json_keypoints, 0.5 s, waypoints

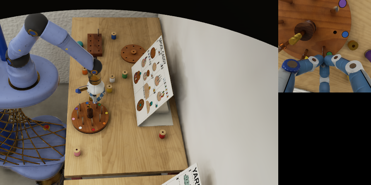R 434 -117 95, 1 0 -100, 12 99 0, 2, tips 0 -10 146, 6 4 146, -9 5 146. Base. Camera 482 -1202 1512, 10 62 -78, 100 -7 7
{"arm": {"points": [433.2, -117.4, 214.8, 433.1, -128.4, 94.7, 435.8, -106.1, 94.8], "thumb": [0.0, -10.3, 145.8], "index": [6.5, 3.8, 146.3], "middle": [-8.7, 4.8, 146.3]}, "base": [0.0, 0.0, 0.000]}

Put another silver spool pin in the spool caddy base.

{"arm": {"points": [433.3, -117.5, 203.6, 433.4, -127.5, 83.6, 435.8, -107.6, 83.7], "thumb": [0.0, -0.3, 141.0], "index": [-5.6, -3.3, 138.3], "middle": [4.5, -2.7, 138.1]}, "base": [0.1, 0.0, 0.000]}
